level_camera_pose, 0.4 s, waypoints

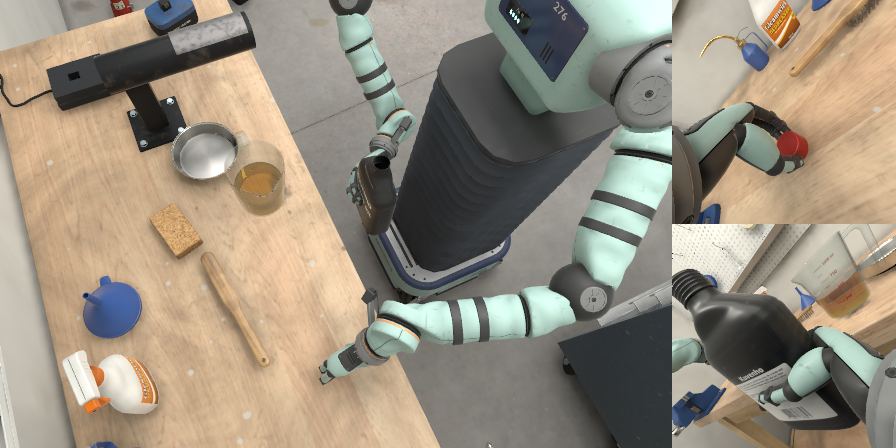R 104 930 443, 21 0 -98, -98 2 -21, 51, tips 12 4 105, 18 66 105, 4 67 105. L 33 959 100, 0 100 0, 85 0 53, 32, tips 13 -17 104, 19 -61 105, 3 -61 105. Camera 1875, 2 93 38, 100 -3 0
R526733361521500402402502479051t500500500i500500500m500500500 L508740275500600500585500553032t500500500i500500500m500500500

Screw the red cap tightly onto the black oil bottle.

R526732361521500402402502479036t506543490i499472491m500485496 L516725287500600500585500553016t505461483i498526490m501514495
